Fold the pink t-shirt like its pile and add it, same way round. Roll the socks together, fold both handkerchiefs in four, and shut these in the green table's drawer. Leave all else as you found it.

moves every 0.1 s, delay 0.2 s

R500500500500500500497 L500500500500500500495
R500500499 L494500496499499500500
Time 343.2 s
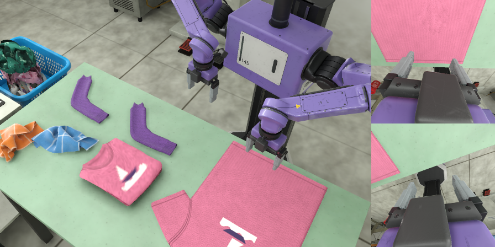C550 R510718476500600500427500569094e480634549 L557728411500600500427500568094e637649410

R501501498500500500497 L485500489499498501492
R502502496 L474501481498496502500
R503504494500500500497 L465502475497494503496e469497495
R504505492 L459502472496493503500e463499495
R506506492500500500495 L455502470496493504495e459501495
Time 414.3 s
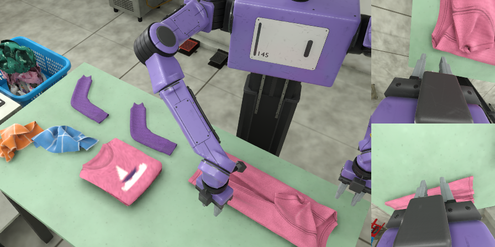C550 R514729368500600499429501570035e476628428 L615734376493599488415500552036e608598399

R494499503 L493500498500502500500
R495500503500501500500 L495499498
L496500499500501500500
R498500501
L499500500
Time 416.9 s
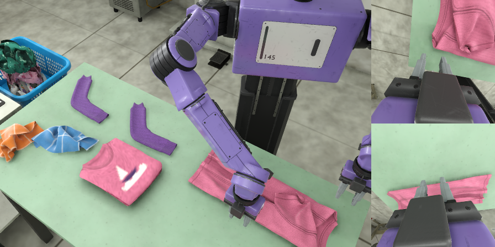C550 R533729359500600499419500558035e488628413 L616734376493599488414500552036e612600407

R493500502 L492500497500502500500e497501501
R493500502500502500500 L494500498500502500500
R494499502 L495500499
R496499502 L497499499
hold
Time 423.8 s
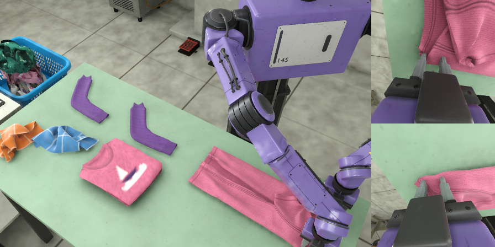C550 R588754347504600506417500556035e535653392 L608754376492599488417500556035e665640410

hold
hold
L500501500
R500503500500500500495 L500503500500500500494
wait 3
R500502500500500500493 L500502499500500500494
hold
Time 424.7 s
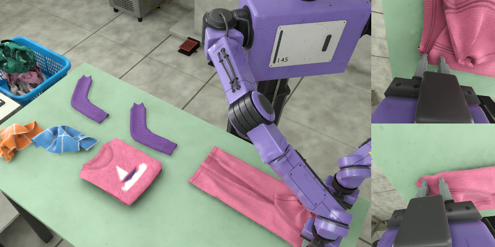C550 R588754347504600506417500556030e535653392 L607754376492599488417500556030e665640410

hold
hold
R501503500500500500494 L500502500500500500493
hold
hold
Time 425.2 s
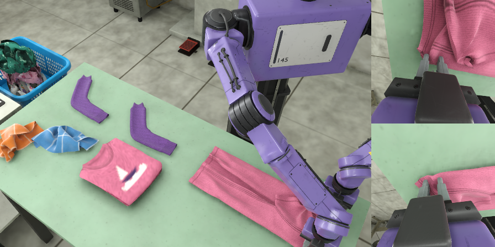C550 R588754347503600505417500556018e535653392 L607754376492599488417500556017e665640410

hold
R500502500501500499493 L501502499501500500494
hold
hold
hold
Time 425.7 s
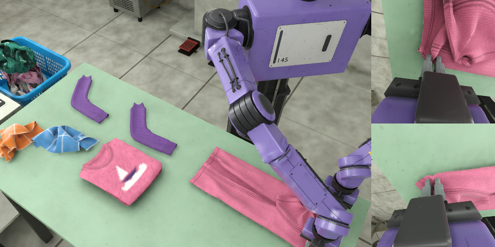C550 R588754347504600506417500556012e535653392 L607754376492599488417500556012e665640410

hold
R500503500500500500496 L500502500500500500496
hold
hold
hold
hold
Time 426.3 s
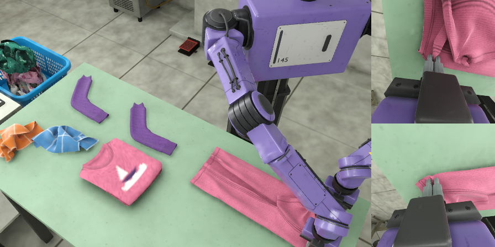C550 R588754347504600505417500556007e535653392 L607754376492599488417500556006e665640410

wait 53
R500497500 L500497500
R499491501 L499491501
R497483502 L497483502500500500495e504488502
R495477504 L495477504e506485503
R493472505500500500495e483476495 L493472505e505484503
R492471506e482475496 L492470506
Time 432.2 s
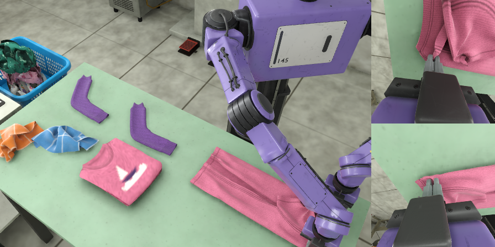C550 R588750347504600506417500556006e532648391 L607750376492599488417500556003e666637410

R491471506e481475498 L491471506
R489471506 L490471507
R486469508 L487470509
R483468510 L484468512
R479467513 L480468515
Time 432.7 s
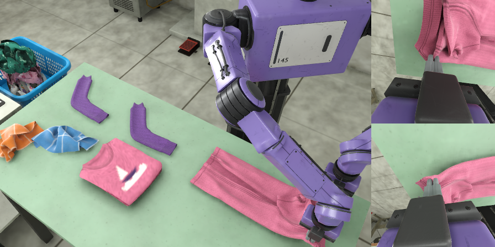C550 R584737350504600505417500556004e524636389 L603737379492599488417500556003e667628412

R476468515e470471505 L477468517e491479503
R474471516 L476471517e489482502
R474475517 L475474517e487484501
R473479517 L474479518500500499500e482485500
R471482518500500500500 L472483520
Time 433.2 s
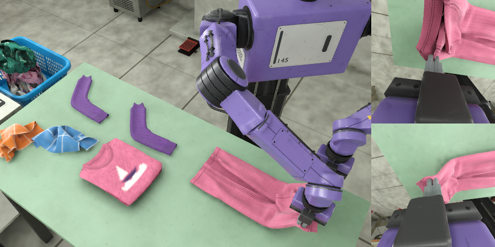C550 R574723356504600505417500556004e510622392 L594723386492599488417500556003e662618413

R468484520500500499500 L470485521499500499500
R466485522499500498500 L467485523499500498500
R464487523499500498500 L466486524499500497500
R464488523499500498500e457490522 L465488524498500497500e464489501
R466490522499500497500 L467490523498500497500
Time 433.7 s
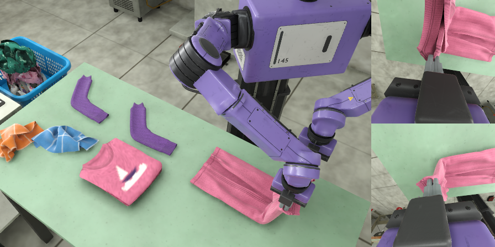C550 R560715365506600504417503556004e495614399 L580715395494599487417502556003e649611413

R468492521498500497500 L469491521498500497500
R473494518 L473493519
R477496515499500498500 L478495516499500498500
R486498509 L487498510
hold
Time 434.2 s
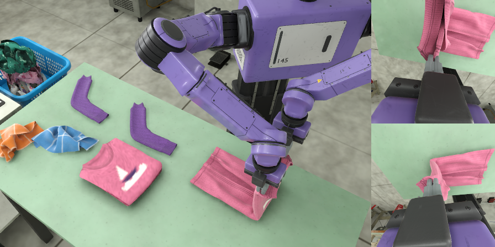C550 R546711374510599501417508556004e478612410 L566711405498599484417508555003e635607414

R499500501
hold
hold
hold
hold
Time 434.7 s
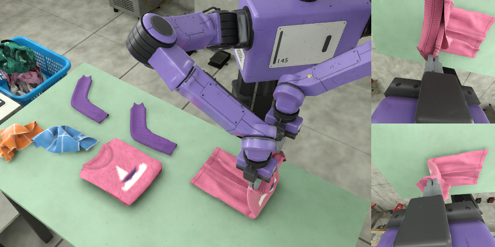C550 R544711376511599501417508556004e476612411 L564711406499599484417508555003e633607415

hold
hold
hold
hold
hold
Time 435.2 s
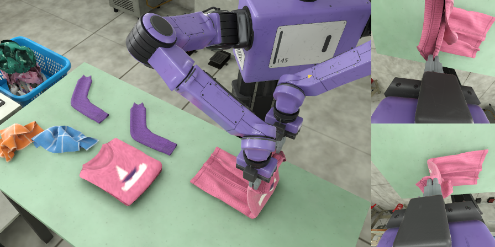C550 R544711376511599501417508556004e476612411 L564711406499599484417508555003e633607415

hold
hold
hold
hold
hold
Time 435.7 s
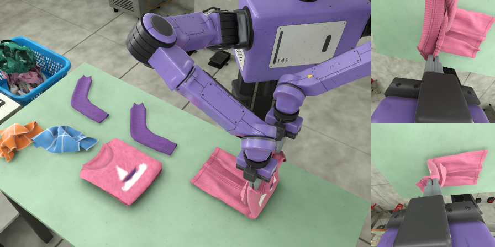C550 R544711376511599501417508556004e476612411 L564711406499599484417508555003e633607415

hold
hold
hold
hold
hold
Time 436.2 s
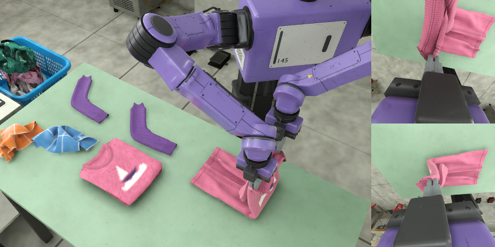C550 R544711376511599501417508556004e476612411 L564711406499599484417508555003e633607415

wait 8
R501500499499499500500 L501500500 B500500499
R502500499 B500500498
R502500499 L502500499 B500500496
R502499499 B499500494
R503499498 L502500499500499500500 B499500493
R504499498500499500500 L503500499 B499500492
R506500498 L504499499499498500500 B499500491
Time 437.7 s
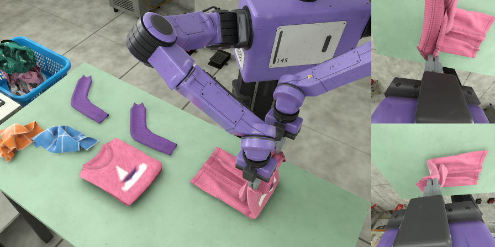C550 R543711376511599501418509556004e476612413 L563711406499599484418508556003e632607414

R507500497500498500500 L505499498e505500499 B499500489
R508500496500498500500 L506500498500498500500 B499500488
R509500495500498500500e505502494 L507500498500498500500 B499500487
R510500495500497500500 L508500497500497500500 B498500486
R512500495500497500500 L508500497500497500500 B498500485
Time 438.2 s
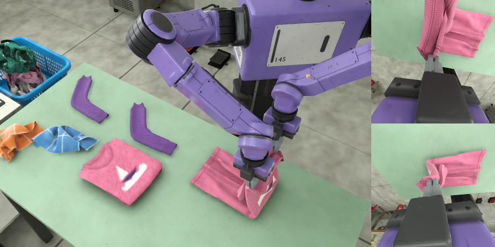C550 R541711377511599501419508557004e475612415 L562711407498599483419508557003e631607412

R512499495499497500500 L509500497500497500500 B498500484
R514499494499497499500 L510500497500497499500 B498500483
R515500493500496499500 L511500496500496499500 B498500482
R515500492500496500500 L512500496500496500500 B498500481
R516500492500496500500 L512500495500496500500 B498500480
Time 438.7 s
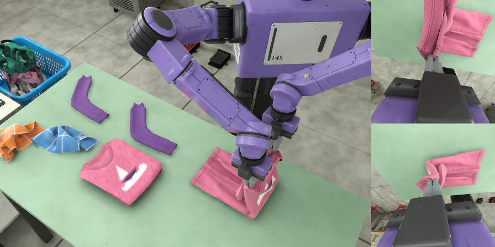C550 R540711377511599500419509558004e476612418 L562711407499599483419509558003e629606411

R517500492500496500500 L513500495500496500500 B498500479
R518499492500496500500e512505489 L514500495500495499500 B498500478
R519499492500495500500 L514499495500495500500 B498500478
R519500491499495499500 L514499495500495500500e512499499 B497500477
R520500491499495499500 L514500495500495500500 B497500476
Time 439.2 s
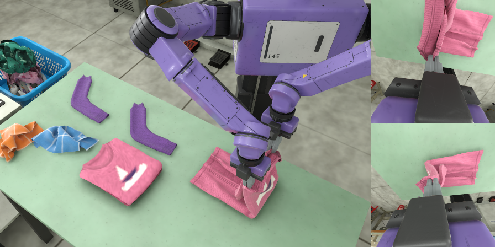C550 R539711377510599501420508559004e477613421 L561711407498599483419509559003e627604408

R521500491499495500500 L516500495500495499500 B497500476
R522499491500495500500 L516500495500495500500 B498500476
R522500490500494500500 L517500494500494500500 B497500475
R523499489500494499500 L517500494500494500500 B497500474
R522500489500494500500e516507488 L516500494500494499500 B497500475
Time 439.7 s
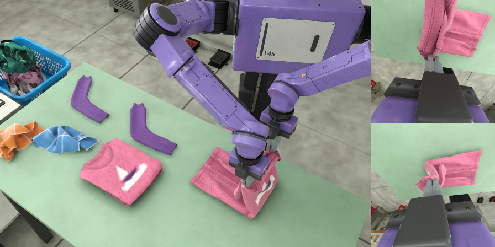C550 R539711378511599501420508559004e478615426 L560711407498599483420508559003e625602405

R523500490499494500500 L516500495500495499500 B498500475
R523500489499494500500 L517500494500494500500 B497500474
R524500489499494500500 L518500493500494500500e515498499 B497500474
R524499489500495500500 L518500494500494500500 B497500474
R524500490500494500500 L518500494500494499500 B498500475
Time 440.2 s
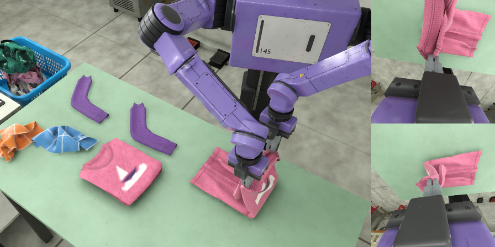C550 R538711378511599500420508559004e481617431 L560711407498599483420508559003e622600403

R524500489500494499500 L517500494500494500500 B497500475
R523500489499494499500e516509489 L517500494500494500500 B497500475
R523500490499495500500e516510489 L517500494500494500500 B497500475
R523499490499494500500e517507490 L517499495500494499500 B498500475
R523500490500494500500e519507489 L517500494500494499500 B498500476
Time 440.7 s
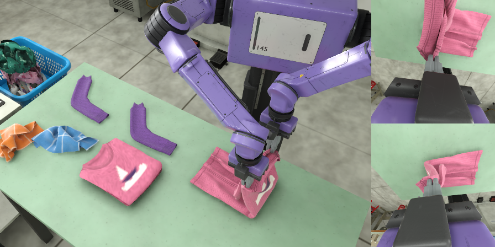C550 R538711378511599500420509559004e484621436 L560711407498599483420508559003e620599400

R523499489500494500500e519507490 L517500494500494500500 B497500477
R522500490500495500500 L516500494500495500500 B497500477
R522500491499495500500 L516500495500495500500 B498500478
R521499491499495499500 L516499495500495499500 B498500478
R521500491499495499500 L515500495500494499500e513499498 B498500480
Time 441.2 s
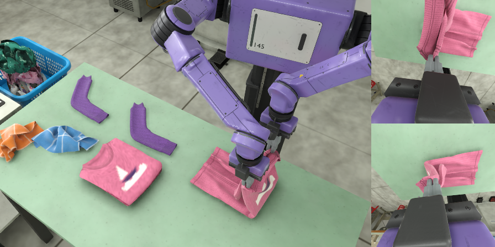C550 R539711378511599501420508559004e488624440 L560711407498599484420508559003e618597398

R520500491500495500500 L515500495500495500500e513499499 B498500480
R520500491500495500500 L515500495500495500500e512499499 B498500481
R519500491500495500500 L514500495500495500500 B498500482
R518500493499495500500 L513500497500495500500 B498500483
R517500493499496500500 L512500497500496500500 B498500484
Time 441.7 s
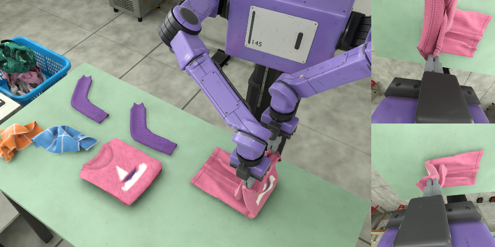C550 R540711377511599501419508558004e492627444 L561711407498599484419508558003e617596395

R516499493499496500500 L512500496500496499500 B498500485
R515499493500496500500 L511500496500496499500 B498500487
R514500494500497500500e511509495 L511500496500496500500 B499500488
R513500495500497500500 L510500497500497500500 B499500489
R512500495500497500500 L509500498500497500500 B499500489
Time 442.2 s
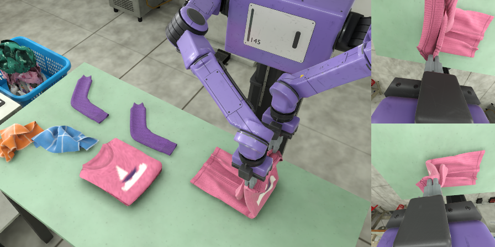C550 R541711377511599501418508557004e497629446 L562711407499599484418508557003e616595395

R511500495500497500500 L508500498 B499500491
R510500496 L507499499500498500500 B499500492
R509500497499498500500 L507499498500498500500 B499500494
R508500497499498500500 L506500498500498500500e505501499 B499500495
R507500498 L505500499500498499500e504501499 B500500497
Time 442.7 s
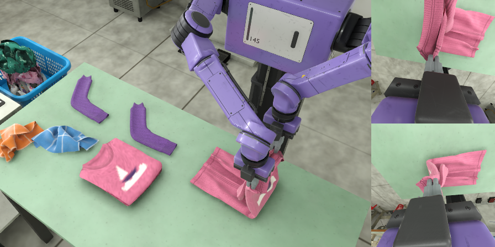C550 R542711376511599501418508557004e500632448 L563711406498599484418508557003e617595394

R506500498500499500500 L504500500e503501499 B500500498
R504500498500499500500 L503500500
R503499499 L503500500500499500500
R503499500500499500500
hold
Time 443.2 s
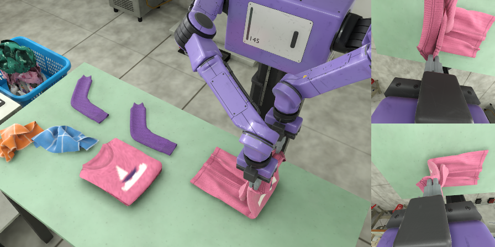C550 R544711376511599501417508556004e502633447 L564711406499599484418509556003e618595394

hold
hold
hold
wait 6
Le509512490
Le519526480
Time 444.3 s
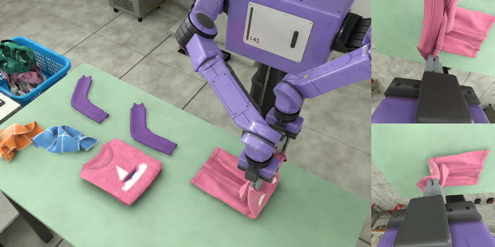C550 R544711376511599501417508555004e502633447 L565711406499599484417508555003e618595394

Le526538474
Le526542476
Le525544479
Le522543483
Le520544486
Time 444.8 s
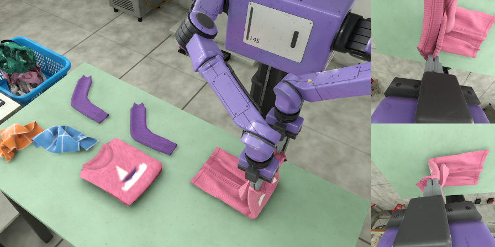C550 R544711376511599501417508555004e502633447 L565711406499599484417508555003e628610384

Le518544489
Le518543491
Le515541494
Le512541497
L500500500e510538499
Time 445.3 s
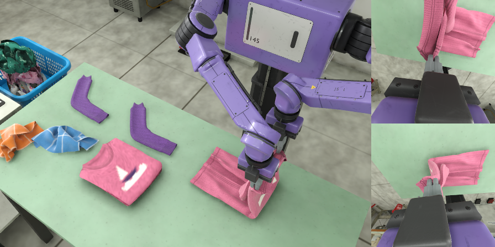C550 R544711376511599501417508555004e502633447 L565711406499599484417508555003e636629379

Re500500500 Le510538501
R497500502499500499500 L498501501499500499500e501529500
R492503506498500497500 L492503505497500497500e481513496
R485505510496500494500 L485505510495500494500
R477508514495500491500 L478508514494500491500
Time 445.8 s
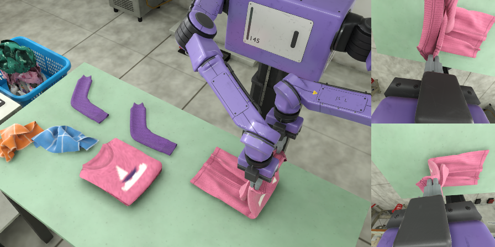C550 R544711376512599500417510555004e500632448 L564711407500599483417510555003e637644379

R473510517494500489500 L474510517494500490500
R472512518493500488500 L472512518493500489500e429495503
R473513518492500488500 L473513518493500489500e430497508
R475514518493501489500 L475514517492500489500e433499514
R476515517493501489500 L477515517493500489500e439500518
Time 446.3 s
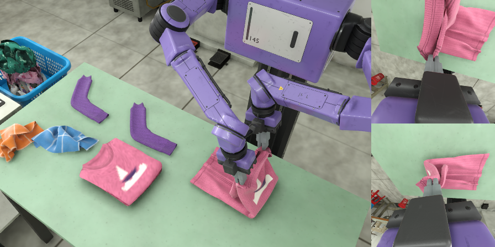C550 R533716383527596490420528553004e480632457 L553716414516595473420528553003e608641378

R478517516493500489500 L478516516493501490500e444503521
R478519514493500489500 L479518515493500490500
R479521513493500489500 L480520514493500490500
R481522512493500490500 L481522513493500490500e456513530
R482523512494500490500 L483523513494500491500e462517530
